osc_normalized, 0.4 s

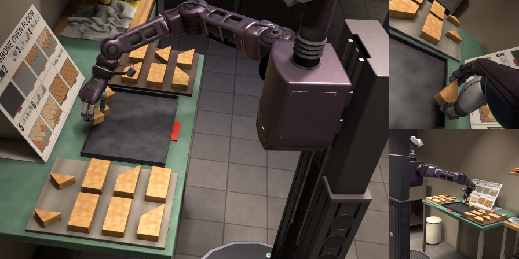R 548 -256 867, 0 0 -100, 56 83 0, 39, tips 13 14 105, 21 65 106, 4 66 105, -9 35 47, -18 35 43. Base. Camera 424 962 1876, -11 -75 -65, -99 7 8

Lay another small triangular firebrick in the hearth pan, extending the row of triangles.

[-0.012, -0.004, -0.099, 0.006, 0.072, -0.055, 0.38, 0.000, 0.000, 0.000, 0.000, 0.000, 0.000, 0.000, 0.000, 0.000, 0.000, 0.000, 0.000, 0.000, 0.000, 0.000, 0.000, 0.000, 0.000]
